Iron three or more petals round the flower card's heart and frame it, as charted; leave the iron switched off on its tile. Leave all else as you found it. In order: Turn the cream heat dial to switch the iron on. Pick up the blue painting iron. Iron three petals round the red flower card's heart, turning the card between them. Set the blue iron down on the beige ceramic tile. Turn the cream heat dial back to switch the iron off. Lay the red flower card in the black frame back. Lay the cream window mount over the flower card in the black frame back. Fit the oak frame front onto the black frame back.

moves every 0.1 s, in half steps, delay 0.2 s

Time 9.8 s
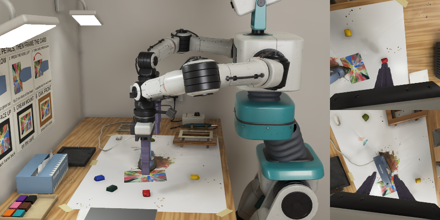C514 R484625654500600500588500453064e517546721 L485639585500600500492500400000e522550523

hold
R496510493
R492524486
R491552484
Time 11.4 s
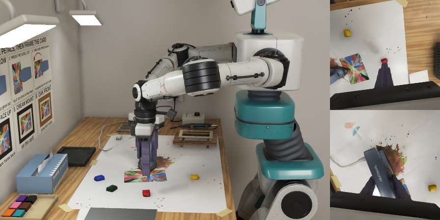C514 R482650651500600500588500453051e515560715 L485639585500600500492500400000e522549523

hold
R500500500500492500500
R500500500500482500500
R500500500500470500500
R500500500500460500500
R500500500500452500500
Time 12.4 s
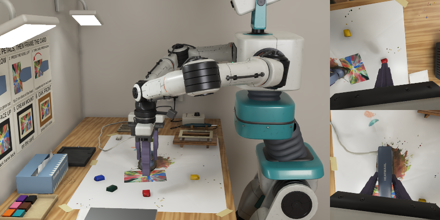C514 R483650651500600500600500497051e515560715 L485639585500600500492500400000e522549523

R500500500500450500500
R500500500500454500500
R500500500500460500500
R499500498500472500500
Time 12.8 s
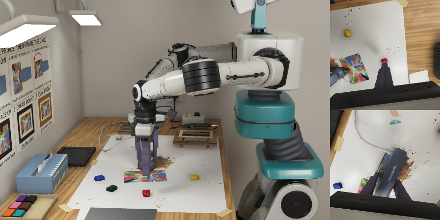C514 R482650651500600500593500536051e515560715 L485639585500600500492500400000e522549523

R499500498500484500514
hold
hold
hold
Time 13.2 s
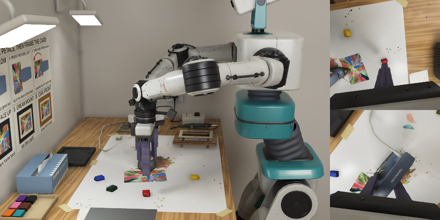C514 R482650651500600500585500553051e515560715 L485639585500600500492500400000e522549523

hold
hold
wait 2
R499494503500508500500e500488504
R501486506500520500500
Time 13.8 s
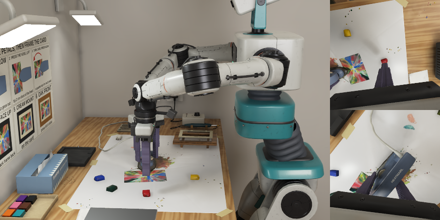C514 R482650651500600500585500552065e515560715 L485639585500600500492500400000e522549523

R501478511500536500500
R500470513500550500500
R499470514500552500500
R499474510500546500500
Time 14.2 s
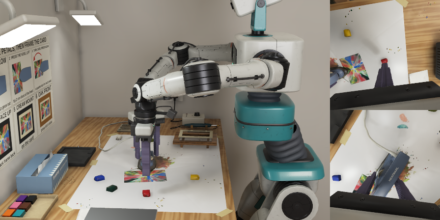C514 R483646652500600500594500534065e515557717 L485638585500600500492500400000e522550523

R499482507500530500500
R500490504500516500460
R499496503500508500460
R500500500500502500460
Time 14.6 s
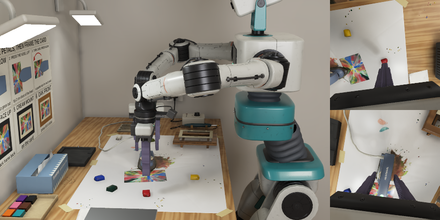C514 R482641654499600500600501505065e516555720 L485639585500600500492500400000e522550523

hold
hold
R500500500500500500460
R500500500499500498470
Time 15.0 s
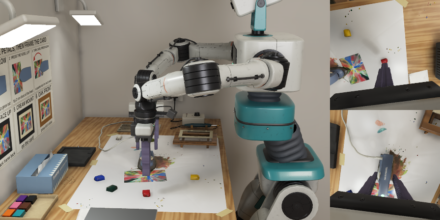C514 R482641654499600500600501503035e516555720 L485639585500600500492500400000e522550523

hold
R500498500500500500500
R500490500
R501478502e500478500
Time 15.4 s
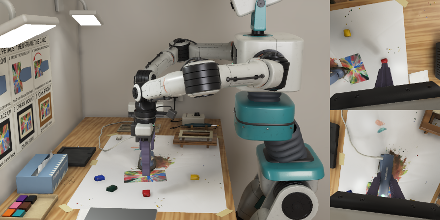C514 R482641654500600500600500503030e516555720 L485639585500600500492500400000e522550523

R500462513e504470512
R500456530e510472527
R503460560e521482555
R505470588e533484573
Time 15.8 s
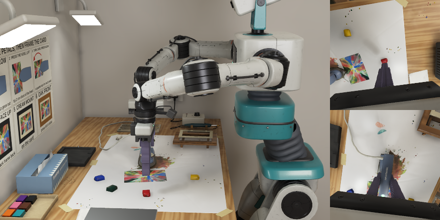C514 R482635657500600500600500503030e517550723 L485639585500600500492500400000e522550523

R505482606e542488582
R507488605e547494579
R504488584e538494557
R505496556e526498536
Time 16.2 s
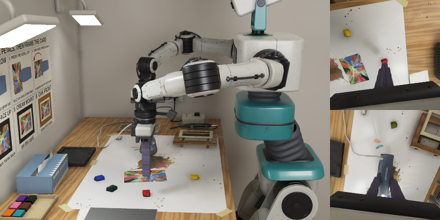C514 R483630679500600499600500503030e526548740 L485638585500600500492500400000e522550523

R499494528
R500496509
hold
R500498500
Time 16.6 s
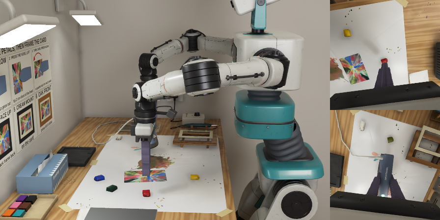C514 R484629687500600500600500503030e530548745 L485639585500600500492500400000e522549523

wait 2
L501502502500488500500
L504504507500474500500
L507506512500456500500
L507508517500438500500
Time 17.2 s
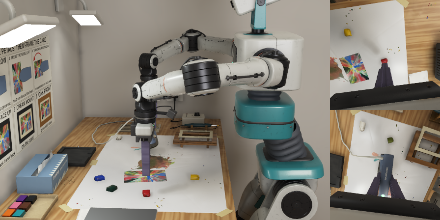C514 R484629687500600500600500503030e530548745 L485639585500600500499500400000e522550524

L508508519500428500500
L510510519500424500500
L510510519500422500500e489500513
L509510520500422500500e489500513
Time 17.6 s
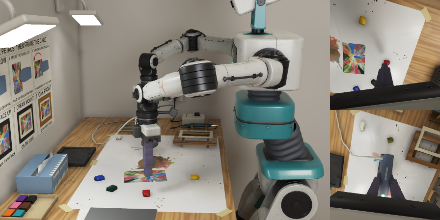C514 R484629687500600500600500503030e530548745 L487641590500600500552500415000e520551526

L509508520503422501500e493504508
L510510519502422499500
L510510519500422500500
L510510519500422500500
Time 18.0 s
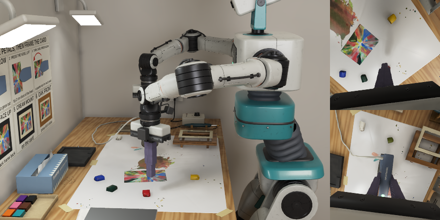C514 R484629687500600500600500503030e530548745 L489643594500600500588500452000e517552528

L511508521500422500500
L510510519500422500500
L510512519500422500500e489502513
L509510520501422502500
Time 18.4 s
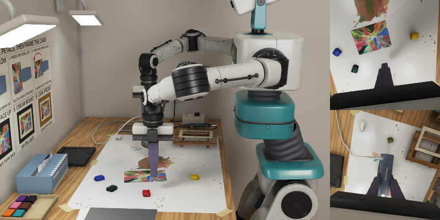C514 R484629687500600500600500503030e530548745 L491645598500600500599500510000e515555531

L509508520500422500500
L510508519500422500500
L510510519500422500500
L510510519500422500500
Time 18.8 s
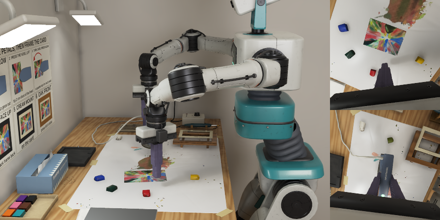C514 R484629687500600500600500503030e530548745 L493647603500600500576500564000e513556535

L509510520500422500500
L509512520500424500500e491510516
L509516516500434500500
L507520512501448502500
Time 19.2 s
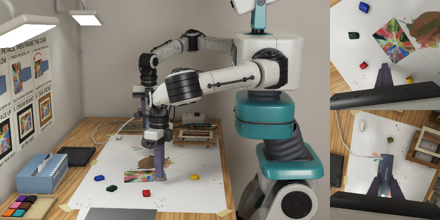C514 R484629687500600500600500503030e530548745 L495650607500600500527500596000e511559538

L504526507501468502500
L502528504500486500500
L501520502
L501510502
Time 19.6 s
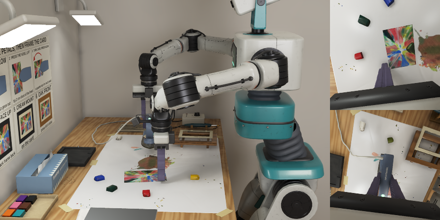C514 R484629687500600500600500503030e530548745 L496655609500600500494500600000e510563540

L500508500
hold
hold
L501508502
L501506506500498500500
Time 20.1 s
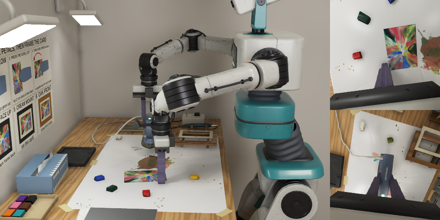C514 R484629687500600500600500503030e530548745 L496656609500600500493500600000e510563540

L504506516500492500500
L505506527503486501500
L507506537503480501500
L508506541502474499500
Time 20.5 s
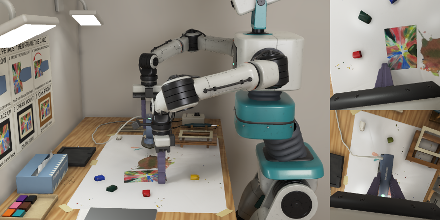C514 R484629687500600500600500503030e530548745 L497656611500600499487501599000e509564542

L508506539500470500500
L507506537500468500500
L505506538502466499500e489508533
L503506539502468499500
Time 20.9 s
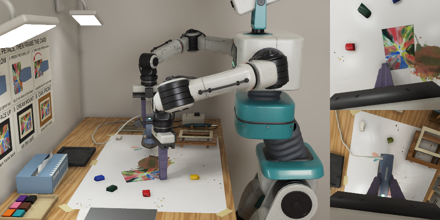C514 R484629687500600500600500503030e530548745 L498656620500600499466501594000e507566549

L498506538500468500500
L496506539501468502500
L493506538501468502500
L492506536500468500500
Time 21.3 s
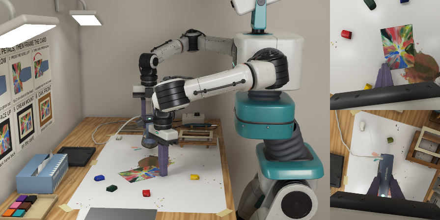C514 R484629687500600500600500503030e530548745 L498656628500600499443500582000e504568556

L490506533502472499500
L491504525502476499500
L493496517500484500500
L498484508
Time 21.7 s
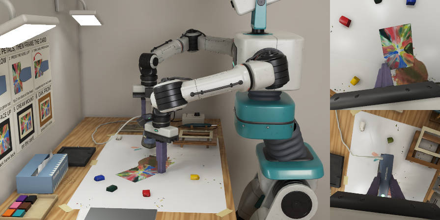C514 R484629687500600500600500503030e530548745 L496656635501600500427501568000e503570562

R500496500 L498466501501504502500
L494460497501516502500
L485470497500536500500
L475484500500554500500
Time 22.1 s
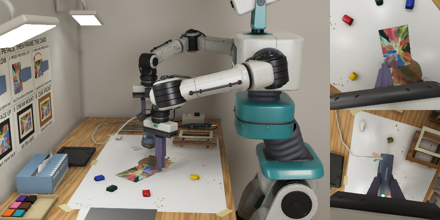C514 R484629687500600500600500503030e530548745 L495650635500600500429500570000e503567562

L469494501500566500500
L464500501500574500500
L463502499500578500500
L463502499500578500500
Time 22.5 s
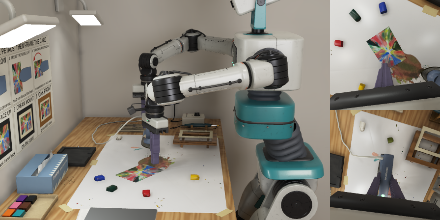C514 R484629687500600500600500503030e530548745 L488648636500600500470500595000e502565563

L462502502500578500500
L464504501501578502500e497490511
L463504499501578502500
L463502499500578500500
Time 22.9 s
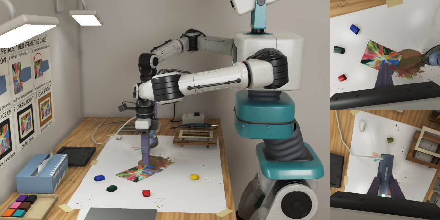C514 R484629687500600500600500503030e530548745 L480649636500600500529500596000e502563566

L462500502500578500500
L462502502501578502500
L463502499501578502500
L463502499500578500500
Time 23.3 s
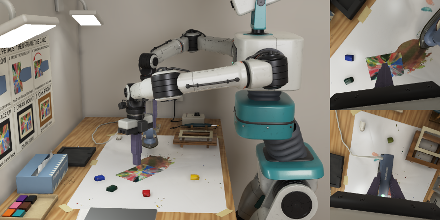C514 R484629687500600500600500503030e530548745 L472649636500600500578500563000e501563569

L464504501500580500500
L464504501501580502500
L464502501501578502500
L463502499500578500500
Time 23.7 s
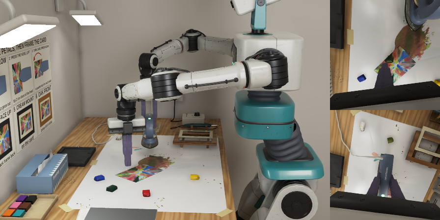C514 R484629687500600500600500503030e530548745 L464650636500600500600500508000e501564573

L463502499500576500500
L464502501501572502500
L471502502501560502500
L480502502498544501500
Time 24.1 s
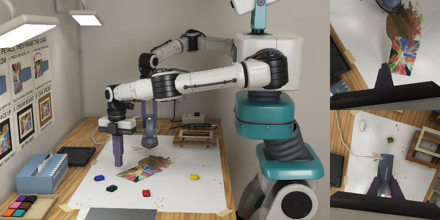C514 R484629687500600500600500503030e530548745 L455651636500600501585500447000e501566579

L489500501498524501500
L497500499500510500500
L499500498
hold
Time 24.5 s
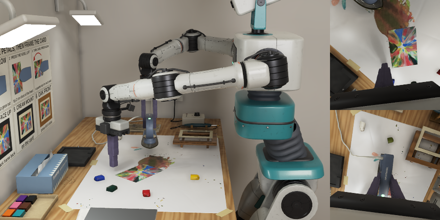C514 R484629687500600500600500503030e530548745 L453651636501600500575500434000e501566582

hold
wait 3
L503498501
hold
hold
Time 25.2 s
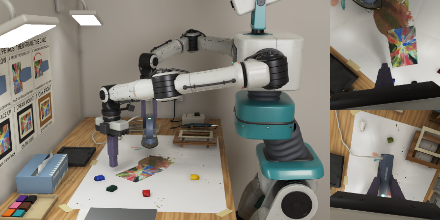C514 R484629687500600500600500503030e530548745 L453651636501600500575500434000e501566582

hold
L503504494500498500500
L509510488
L509520488
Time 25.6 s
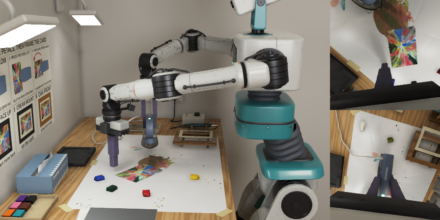C514 R484629687500600500600500503030e530548745 L453651636500600500576500434000e501566581

L507526492501498502500
L504524495
L503516496
L503506496
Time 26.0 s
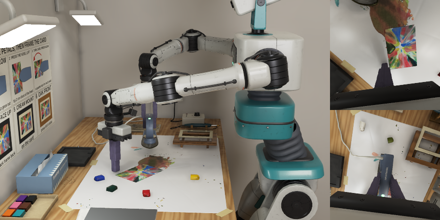C514 R484629687500600500600500503030e530548745 L455656634500600500576500435000e502568578

L507506492499496498500
L513506482499490498500
L520506473499482498500
L521506468499474498500
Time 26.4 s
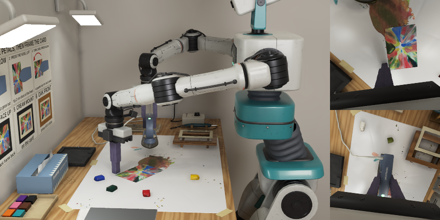C514 R484629687500600500600500503030e530548745 L456656633500600500578501438000e502568576

L523506467499470498500
L527506465499468498500
L528506467499466498500
L529506470499466498500
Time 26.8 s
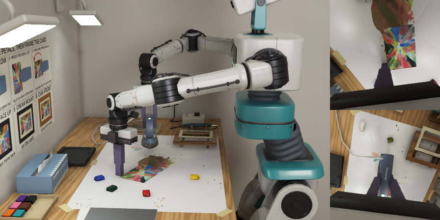C514 R484629687500600500600500503030e530548745 L460656626499600501590501456000e502567567

L530506472499468498500
L531506474499468498500
L532506476499468498500
L534506479501468497500
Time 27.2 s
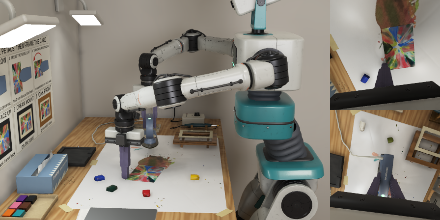C514 R484629687500600500600500503030e530548745 L466656621499600500598501480000e504566559

L535506481501470497500
L528504485499476498500e506492478
L522498490499482498500
L511484494499488498500
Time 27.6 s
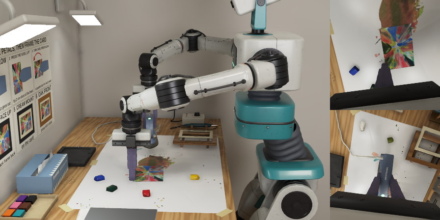C514 R484629687500600500600500503030e530548745 L472656617499600500600501502000e505565553

L495466498500492500500
L481454499500482500500
L470452496500464500500
L456454494500446500500
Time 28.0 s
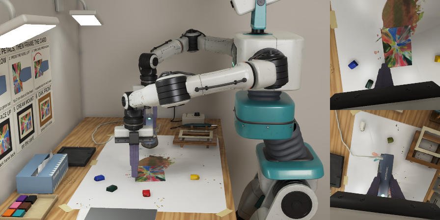C514 R484629687500600500600500503030e530548745 L472650616500600500599500513000e505562551

L448456492500434500500
L453464493500440500500
L463474495500454500500
L479486495500472500500
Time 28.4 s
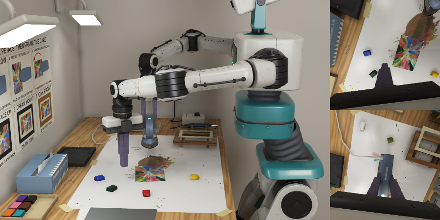C514 R484629687500600500600500503030e530548745 L462640614500600500584500554000e504559554

L492494498500488500500
hold
L498498501
hold
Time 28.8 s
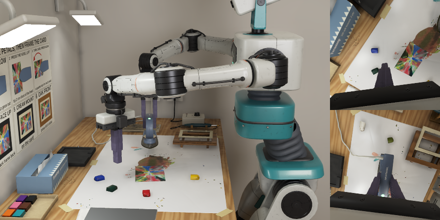C514 R484629687500600500600500503030e530548745 L459638614500600500576500565000e504558555

hold
hold
hold
hold
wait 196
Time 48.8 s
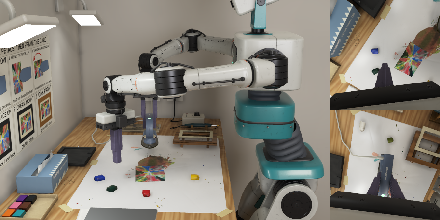C514 R484629687500600500600500503030e530548745 L459638614500600500576500565000e504558555

R499500482
R500504459
R499508428
R499514405
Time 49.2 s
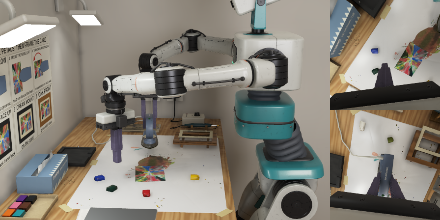C514 R484630684500600500600500503030e527548743 L459638614500600500576500565000e504558555

R501520404e459510429
R499524419e468512436
R501528447e480512454
R502528474 Le500500500
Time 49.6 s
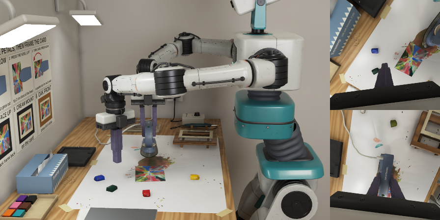C514 R484634665500600500600500503030e519551728 L459638614500600500576500565000e504558555

R501522493
R497512499
R501508502
R500502500
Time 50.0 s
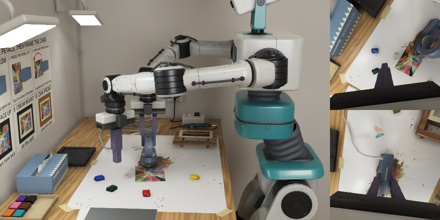C514 R484641660500600500600500503030e517553724 L459638614500600500576500565000e504558555

hold
L500500500500502500500
L500500500500512500500
L500500500500526500500
L500500500500546500500
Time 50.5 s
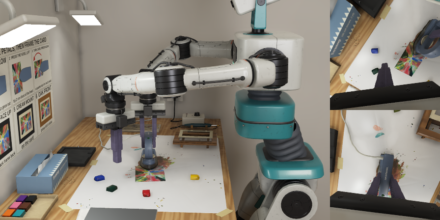C514 R484641660500600500600500503030e517553724 L459638614500600500577500563000e504558555

L500500500500562500500
L500500500500564500500
L500500500500556500500
L500500500500536500500
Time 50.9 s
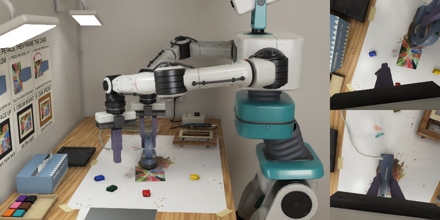C514 R484641660500600500600500503030e517553724 L459638614500600500595500530000e504558555

R500500500 L500500500500518500500
R500498500
R500494500 L500500500500502500500
R500480500
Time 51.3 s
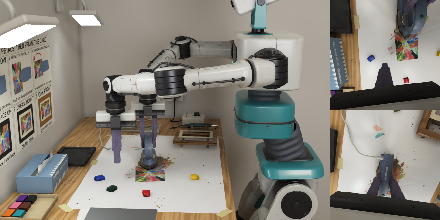C514 R484641660500600500600500503030e517553724 L459638614500600500600500506000e504558555

R499464503
R500458521
R500460543
R501466574 L505504502
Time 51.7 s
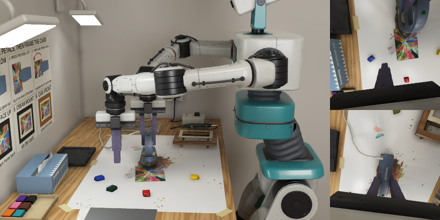C514 R484636660500600500600500503030e518551727 L459638614500600500600500506000e504558555

R503476598 L513512502
R505484614 L528530505
R504486616e557490576 L541546509
R502488606e555490564 L543550508
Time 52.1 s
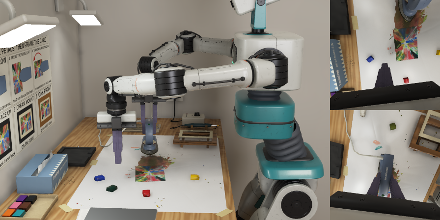C514 R484630678500600499600500503030e527549743 L461640614500600500600500506000e504559554

R504488587e543496545 L536542508
R502492558e530498529 L523524506
R500496530 L508508502
hold
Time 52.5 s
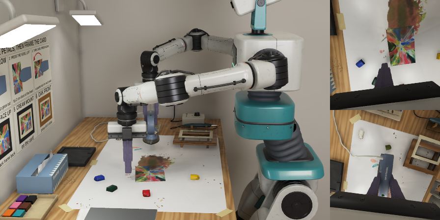C514 R485628700500600499600500503030e538548754 L469650616500600500600500506000e505563553

R501496502
R500496500
hold
L500500500
L500506500
